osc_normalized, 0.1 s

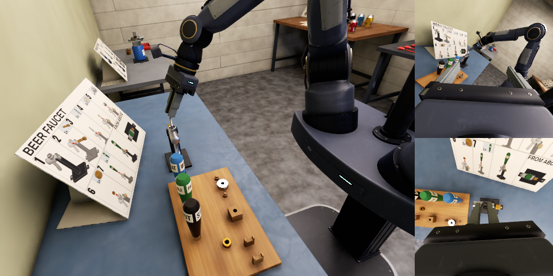R 555 -250 1012, 47 8 -88, 17 -99 0, 16. L 321 233 1192, 32 -95 -7, -84 -31 44, 110. Base. Camera 610 324 1320, -22 -78 -59, -95 31 -7

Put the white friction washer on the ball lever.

[0.005, 0.003, -0.043, 0.000, 0.000, 0.000, 1.00, 0.000, 0.000, 0.000, 0.000, 0.000, 0.000, -1.00, 0.000, 0.000, 0.000]
